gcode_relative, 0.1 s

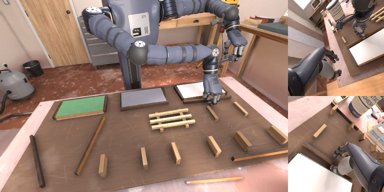R 551 143 39, -21 8 -98, 92 -34 -22, 31, tips 15 23 125, 24 69 126, 7 70 125, -10 40 66, -22 40 59. L 460 361 164, 0 -1 -100, -96 28 -1, 31, tips 15 -24 124, 24 -70 125, 6 -70 125, -10 -40 66, -21 -39 60. Base. Camera 850 -361 482, -70 34 -63, 48 88 -6

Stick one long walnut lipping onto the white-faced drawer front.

T1 G91 G1 X-0.4 Y0.0 Z0.0 A0.4 B1.4 C0.0 S30.4
T2 G91 G1 X0.0 Y0.0 Z0.0 A0.0 B0.0 C0.0 S31.7
